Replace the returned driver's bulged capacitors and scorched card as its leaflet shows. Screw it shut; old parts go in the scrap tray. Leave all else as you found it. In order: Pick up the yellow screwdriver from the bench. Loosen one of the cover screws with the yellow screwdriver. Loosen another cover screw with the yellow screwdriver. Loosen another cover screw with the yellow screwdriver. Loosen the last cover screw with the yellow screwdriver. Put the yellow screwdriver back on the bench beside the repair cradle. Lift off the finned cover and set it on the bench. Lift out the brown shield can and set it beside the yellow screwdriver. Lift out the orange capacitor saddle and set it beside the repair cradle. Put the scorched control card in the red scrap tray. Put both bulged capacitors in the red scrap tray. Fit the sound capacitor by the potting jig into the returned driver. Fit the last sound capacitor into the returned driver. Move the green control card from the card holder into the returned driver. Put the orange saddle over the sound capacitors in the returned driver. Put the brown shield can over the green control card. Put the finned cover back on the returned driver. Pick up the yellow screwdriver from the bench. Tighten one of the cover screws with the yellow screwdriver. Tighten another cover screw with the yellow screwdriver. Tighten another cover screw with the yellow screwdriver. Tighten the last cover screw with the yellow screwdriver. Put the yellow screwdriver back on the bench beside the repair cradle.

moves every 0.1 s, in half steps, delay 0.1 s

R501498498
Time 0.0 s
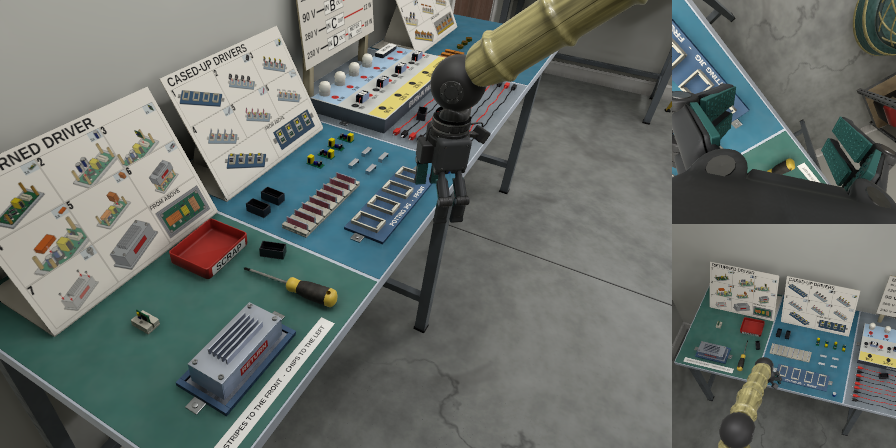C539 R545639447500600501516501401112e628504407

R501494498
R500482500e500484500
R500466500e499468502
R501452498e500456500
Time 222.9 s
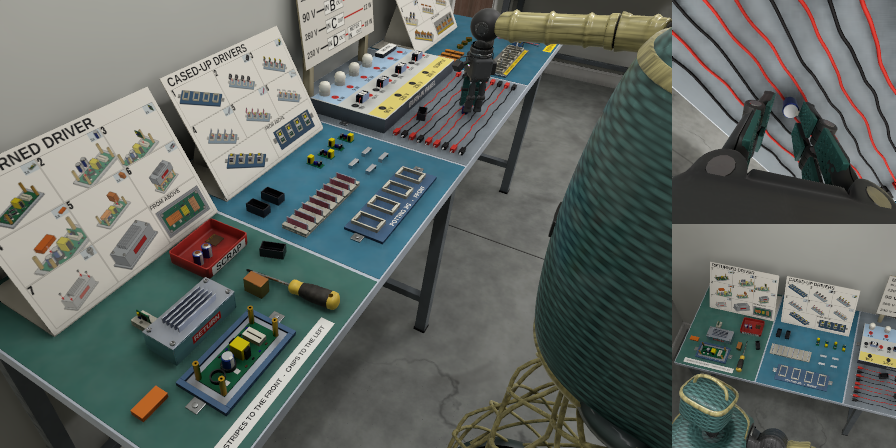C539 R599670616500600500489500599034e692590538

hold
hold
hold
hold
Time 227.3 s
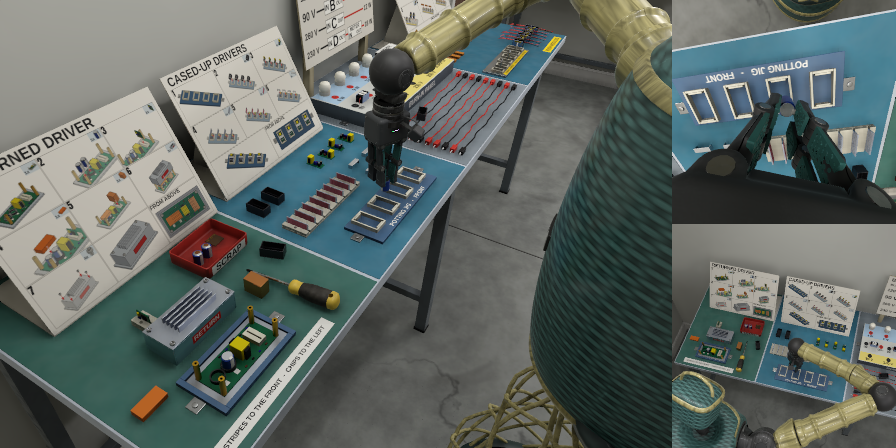C539 R522654489501600501420501440019e617559552

R431500384499446502500e362478464
R431498384499446502500e364486458
R433498388497448501500e370492452
R433500388497446501500e371494443
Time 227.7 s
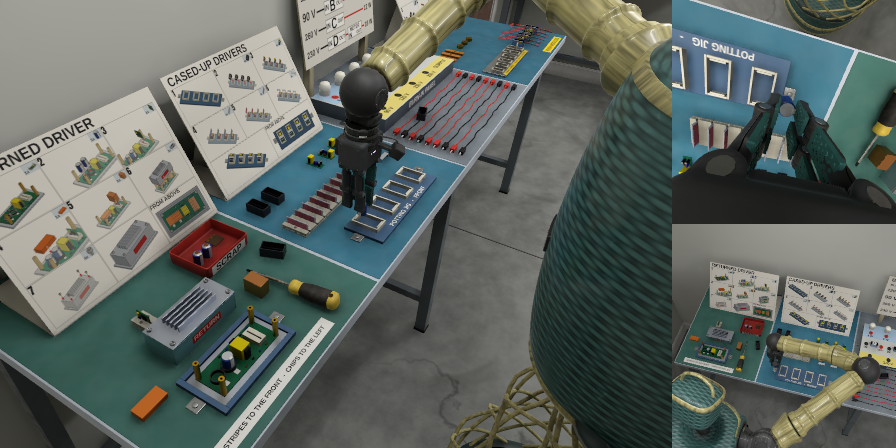C539 R507654465501600501450501414019e587554544

R432500387499446502500e377498440
R431498384499446502500e380502432
R433500385499446502500e384504425
R432500389499448502500e394508425
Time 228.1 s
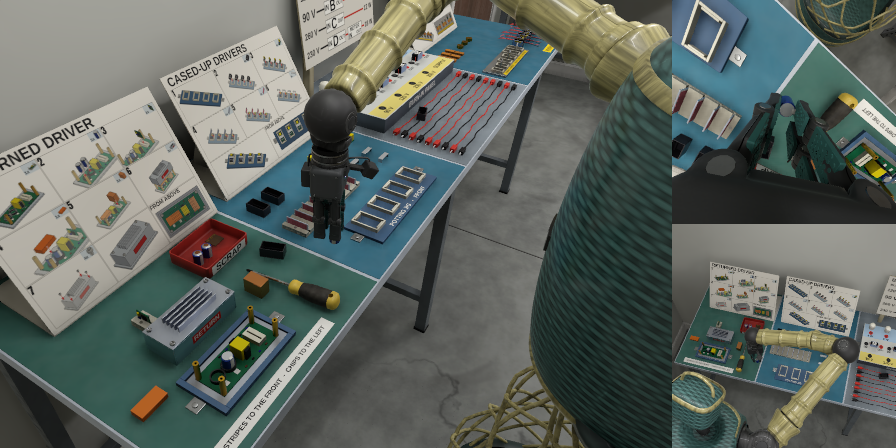C539 R493654441501600500487500401019e560554531

R432500387499448502500e399512420
R433500385499446502500e401514413
R432498387499446502500e412512415
R432498389499446502500e417518410
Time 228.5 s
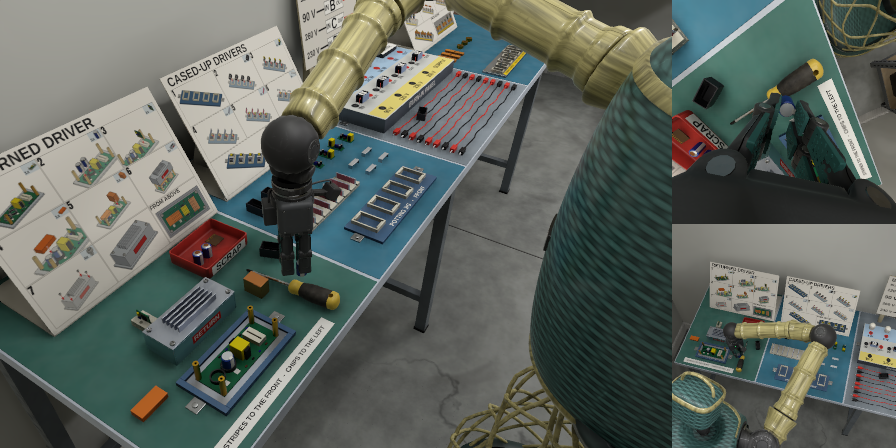C539 R478654417501600501526500403019e538555513

R432500389499448502500e422522406
R433500388499448502500e427526405
R433500388499446502500e431524398
R432500389499446502500e439522398
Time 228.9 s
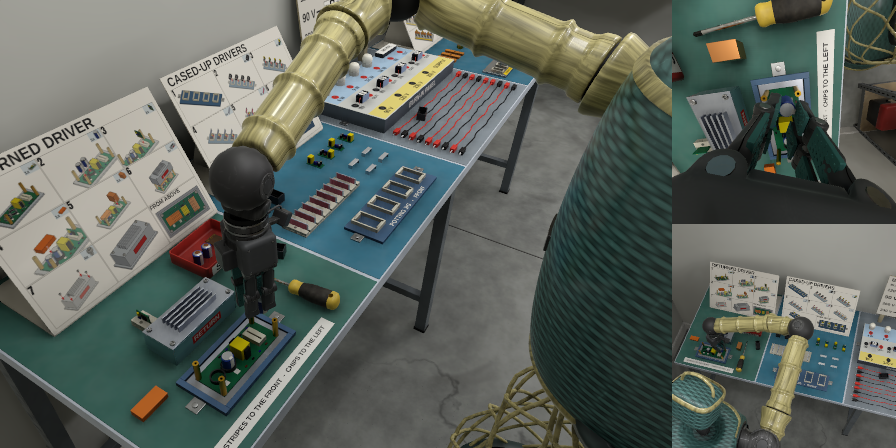C539 R464654393501600500561500421019e520560493

R441506402499454502500e450526410
R453516421499462502500e460530424
R472532454498478503500e476530455
R490542482e488528481
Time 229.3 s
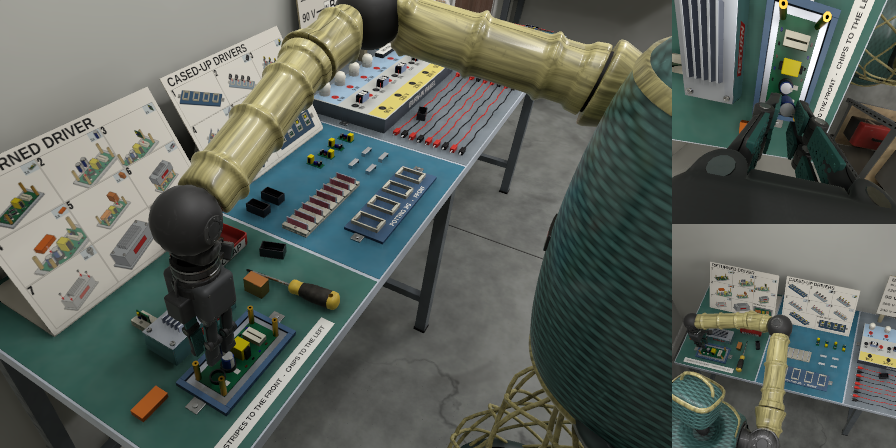C539 R451656372501600500584499446019e509565473

R499530497499498502500e497520498
Re498508499
hold
hold
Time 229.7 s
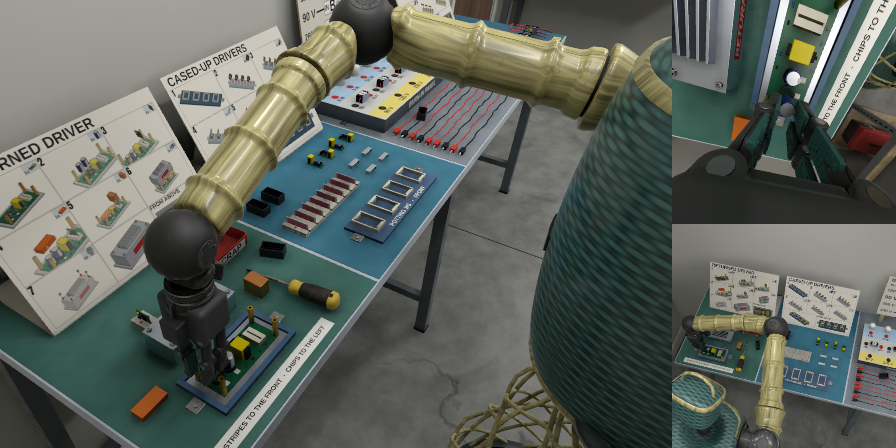C539 R450662370500600500586500450019e507570471

hold
hold
R501500503
R502498504
R502498504
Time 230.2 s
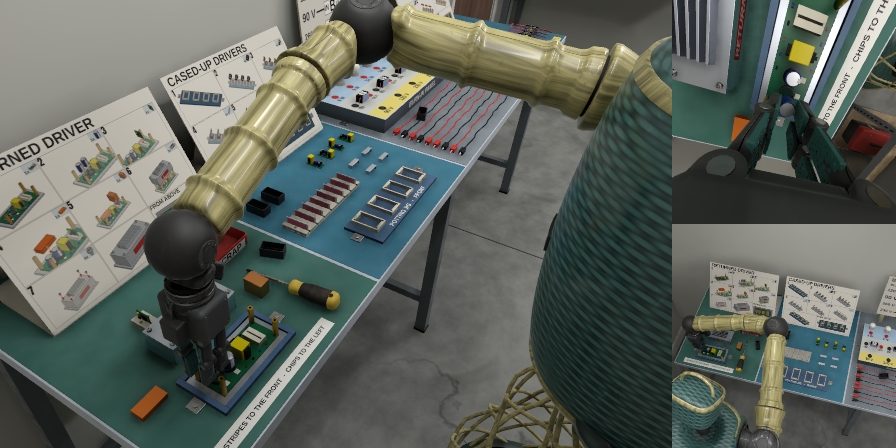C539 R450662370500600500586500450019e507569471

hold
hold
hold
R502502501
R502506504
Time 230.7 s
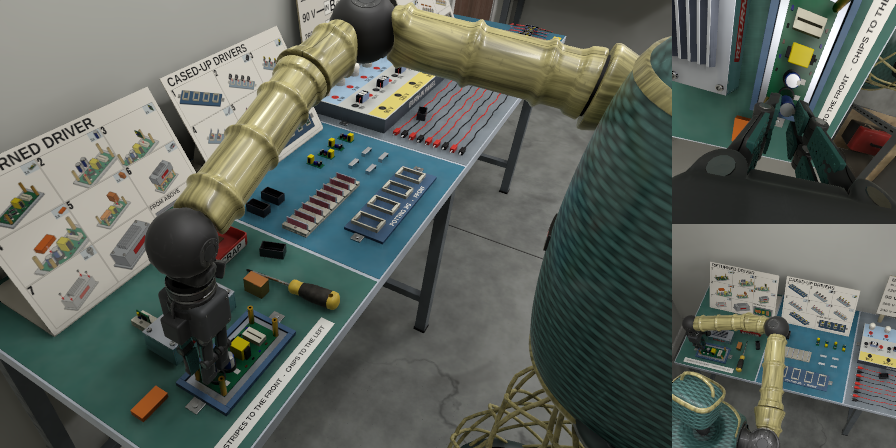C539 R450662371500600500586500450019e508569471

R501508506
R502508504
R502510501
R500510500
